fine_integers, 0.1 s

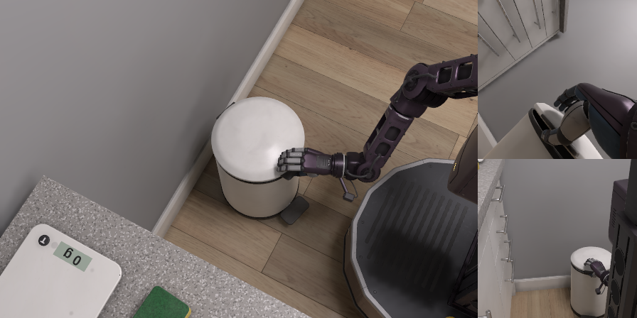R 457 46 378, 74 29 -60, 53 30 79, 45, tips 13 10 104, 18 68 105, 3 67 105, -10 68 102, -23 70 92. Camera 238 568 1868, 22 -31 -93, -88 -47 -5
45738,4618,37773,12785,20485,9596,4474,1282,1016,10434,1759,6762,10532,344,6738,10482,-1043,6797,10234,-2308,6968,9193

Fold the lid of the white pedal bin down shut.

45716,4636,37417,12814,20496,9574,4380,1219,1173,10433,1761,6737,10531,342,6707,10420,-1041,6825,10237,-2302,7000,9191
